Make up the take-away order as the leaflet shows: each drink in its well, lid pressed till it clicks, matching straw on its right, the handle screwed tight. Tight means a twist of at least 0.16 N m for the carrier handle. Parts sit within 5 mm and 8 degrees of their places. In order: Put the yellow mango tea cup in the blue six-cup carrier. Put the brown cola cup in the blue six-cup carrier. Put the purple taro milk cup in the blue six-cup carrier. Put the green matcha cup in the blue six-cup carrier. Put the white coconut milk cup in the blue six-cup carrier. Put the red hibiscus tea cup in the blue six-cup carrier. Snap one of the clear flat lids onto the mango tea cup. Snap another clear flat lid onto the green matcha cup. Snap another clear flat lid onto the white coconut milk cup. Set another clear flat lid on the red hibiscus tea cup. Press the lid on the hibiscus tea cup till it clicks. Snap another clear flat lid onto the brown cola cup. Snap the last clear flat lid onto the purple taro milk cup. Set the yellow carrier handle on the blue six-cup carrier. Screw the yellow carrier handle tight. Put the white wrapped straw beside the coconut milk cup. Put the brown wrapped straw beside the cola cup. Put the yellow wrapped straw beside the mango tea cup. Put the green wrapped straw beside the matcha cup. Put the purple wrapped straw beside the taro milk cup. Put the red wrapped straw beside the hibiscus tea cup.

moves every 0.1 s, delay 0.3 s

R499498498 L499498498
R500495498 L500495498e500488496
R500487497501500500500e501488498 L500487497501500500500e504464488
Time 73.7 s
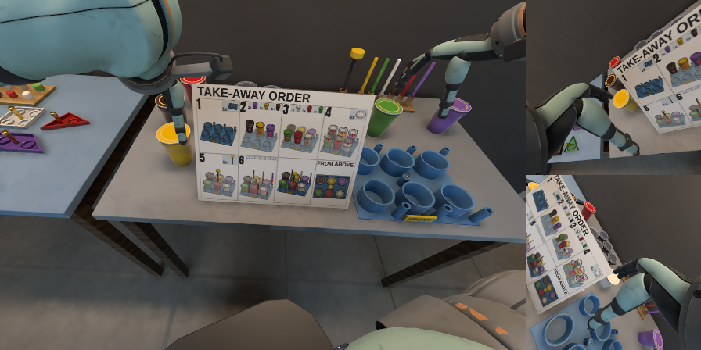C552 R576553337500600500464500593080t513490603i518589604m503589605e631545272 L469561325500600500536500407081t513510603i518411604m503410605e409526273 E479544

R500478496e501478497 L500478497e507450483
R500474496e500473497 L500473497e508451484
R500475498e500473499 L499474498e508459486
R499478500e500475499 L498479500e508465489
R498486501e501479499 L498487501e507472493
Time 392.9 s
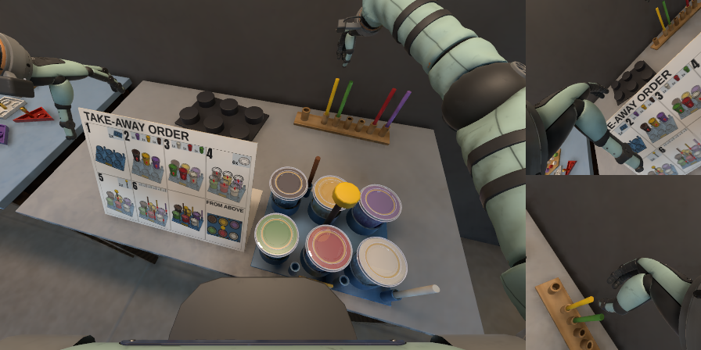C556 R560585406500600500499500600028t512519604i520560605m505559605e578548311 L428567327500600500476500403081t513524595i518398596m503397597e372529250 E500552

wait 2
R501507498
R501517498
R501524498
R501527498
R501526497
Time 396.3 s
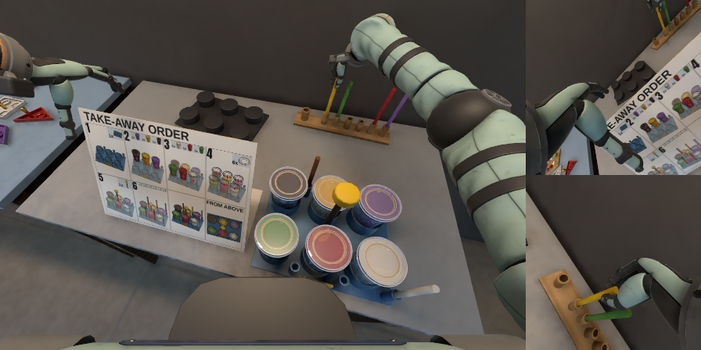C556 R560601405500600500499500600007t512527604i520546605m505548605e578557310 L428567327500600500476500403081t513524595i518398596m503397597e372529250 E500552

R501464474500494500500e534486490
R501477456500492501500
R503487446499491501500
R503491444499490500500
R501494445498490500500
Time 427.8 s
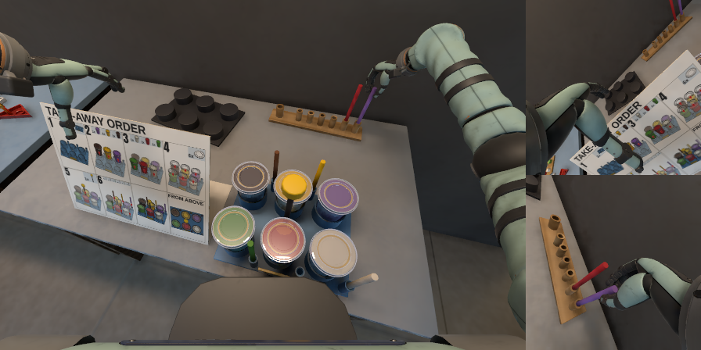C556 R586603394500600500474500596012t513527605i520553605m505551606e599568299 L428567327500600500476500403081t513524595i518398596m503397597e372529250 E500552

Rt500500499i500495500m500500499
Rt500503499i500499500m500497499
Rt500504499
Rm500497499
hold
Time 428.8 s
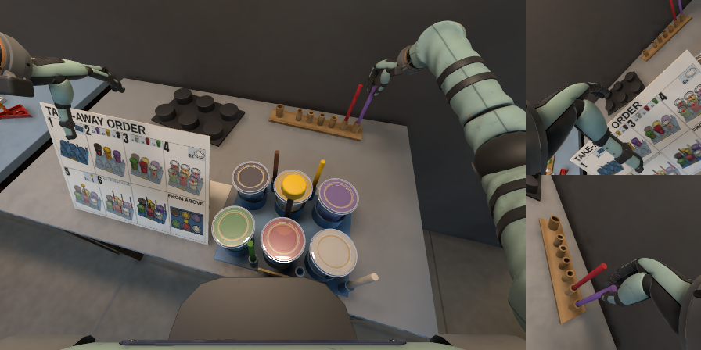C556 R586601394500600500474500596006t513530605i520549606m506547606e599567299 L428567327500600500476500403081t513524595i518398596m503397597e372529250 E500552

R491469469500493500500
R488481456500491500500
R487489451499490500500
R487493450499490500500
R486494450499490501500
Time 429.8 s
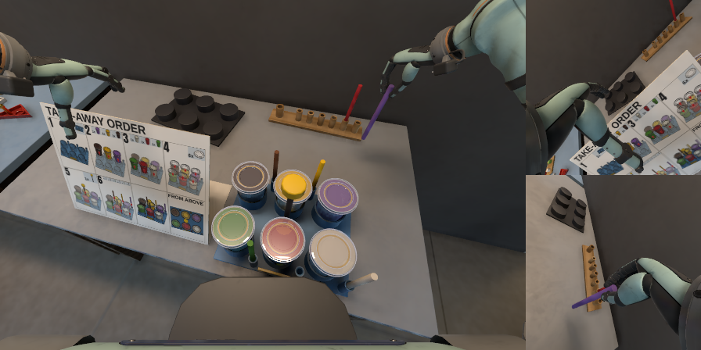C556 R575579356501600502450499586006t513530605i520549606m506547606e623563278 L428567327500600500476500403081t513524595i518398596m503397597e372529250 E500552

R485495450498490500500e514491476
R486495453498491500500e512491478
R488495458498492501500
R490496466499493501500
R493496476499495501500
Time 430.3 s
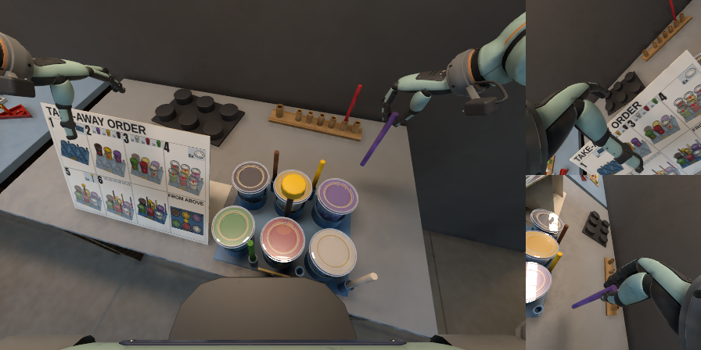C556 R567577332501600502436499577006t513530605i520549606m506547606e630561267 L428567327500600500476500403081t513524595i518398596m503397597e371529251 E500552

R496497485499497500500
hold
R500499498
R500499499
hold
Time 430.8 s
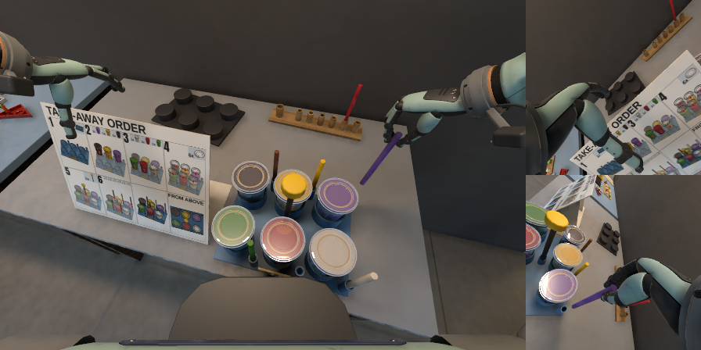C556 R563575319501600501430500571006t513530605i520549606m506547606e633556259 L428567327500600500476500403081t513524595i518398596m503397597e371529251 E500552

hold
hold
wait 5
R499507498
R499516497
R499522497e499519496
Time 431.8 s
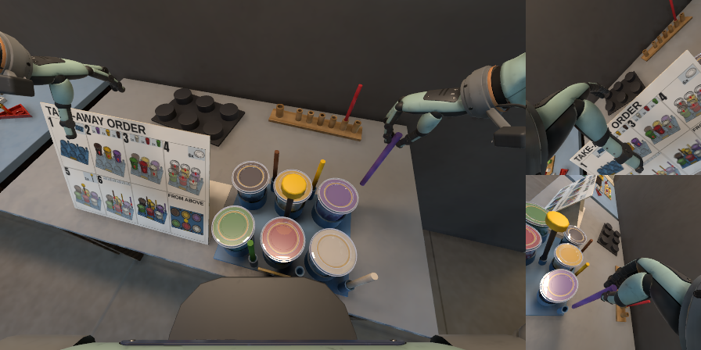C556 R563575319500600501429500571006t513530605i520549606m506547606e633556259 L428567327500600500476500403081t513524595i518398596m503397597e371529251 E500552

R499524497e498522496
R500521498
R500516498
R500511499500500500500
R500508499
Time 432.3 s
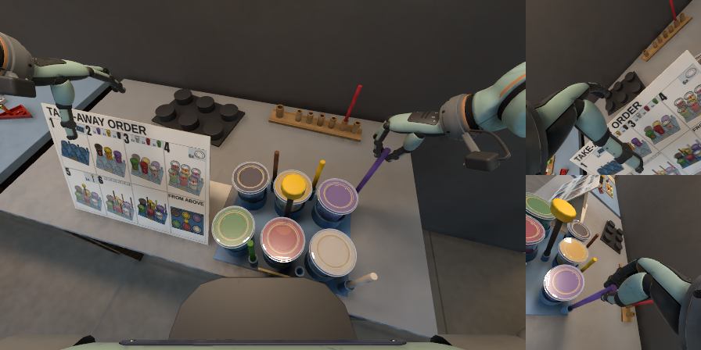C556 R563586318500600501429500571006t513530605i520549606m506547606e633563257 L428567327500600500476500403081t513524595i518398596m503397597e371529251 E500552

R500508499
R500507499
R500504499
hold
hold
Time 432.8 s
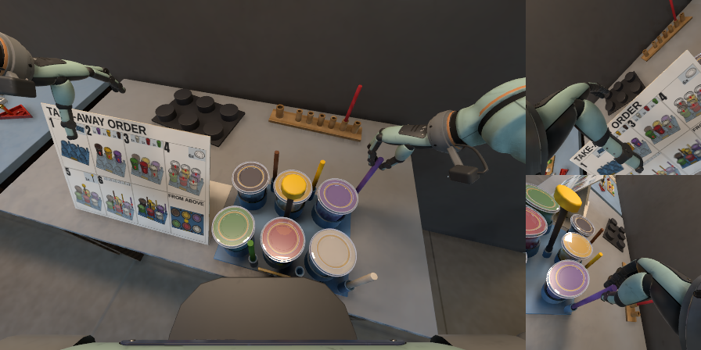C556 R563593318500600500429500571006t513530605i520549606m506547606e632569256 L428567327500600500476500403081t513524595i518398596m503397597e371529251 E500552

hold
R500506499
R501515499
R502521500
R502522500e495520494
R501517500
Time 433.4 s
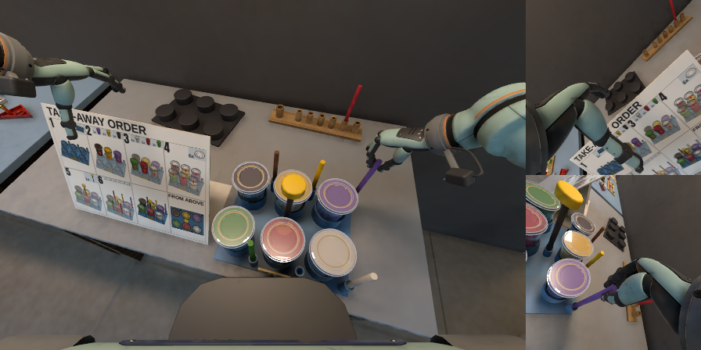C556 R563596318500600500429500571006t513530605i520549606m506547606e632572255 L428567327500600500476500403081t513524595i518398596m503397597e372529251 E500552

R501510500
hold
hold
hold
Rt500502500m500499500
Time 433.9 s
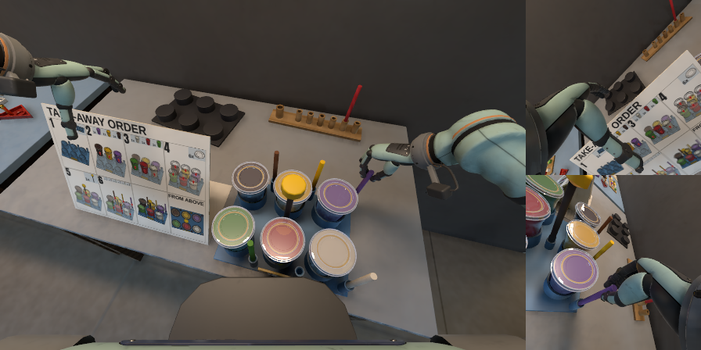C556 R564605319500600500429500571006t513530605i520549606m506547606e630578253 L428567327500600500476500403081t513524595i518398596m503397597e371529251 E500552

R500499499t500501500m500499500
Rt500499500i500501500m500501500
Rt500498500i500502500m500502500
Rt500497500i500503500m500503500
Rt500497500i500504500m500503500
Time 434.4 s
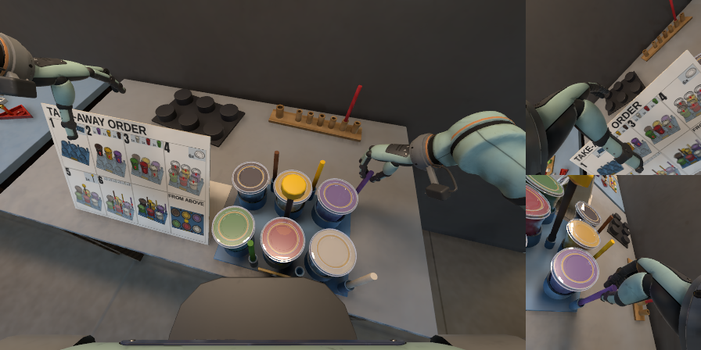C556 R564605319500600500429500571006t513529606i520549606m506548606e630578252 L428567327500600500476500403081t513524595i518398596m503397597e371529251 E500552

Rt500493499i500508500m500508499
Ri500505500
Rt500496499
hold
hold
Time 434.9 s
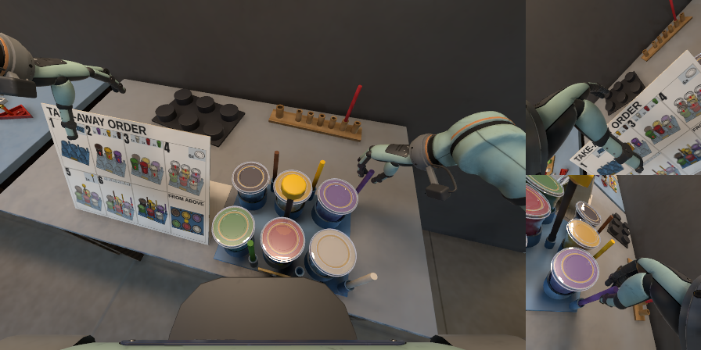C556 R564605319500600500429500571020t513523605i520556606m506555605e630578252 L428567327500600500476500403081t513524595i518398596m503397597e371529251 E500552

hold
R500495499
R500490499
R500485499
R500481498
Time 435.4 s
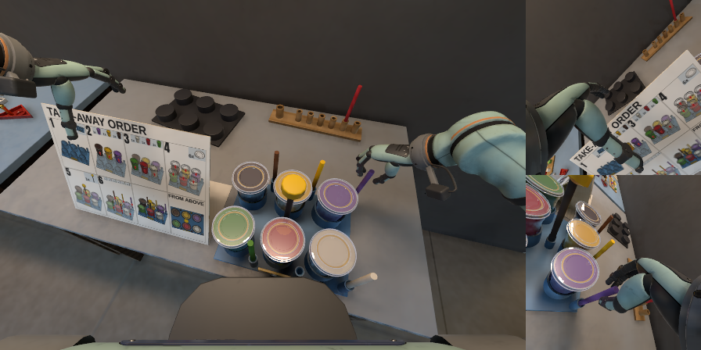C556 R564605319500600500429500571022t513522604i520557606m506557605e631578253 L428567327500600500476500403081t513524595i518398596m503397597e371529251 E500552

R500483498
R500491499
hold
hold
R503496513500503500500t500497500i500503500m500503500
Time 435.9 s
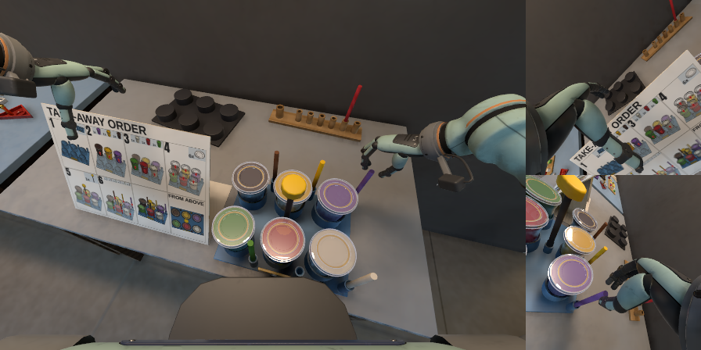C556 R564598319500600501429500571022t513522604i520557606m506557605e632573254 L428567327500600500476500403081t513524595i518398596m503397597e371529251 E500552

R505494528500505500500e493503521
R506492539500507500500e489505528
R507491547500509500500e486503532
R508490551500510500500e484499534
R508490552501511500500e481500534
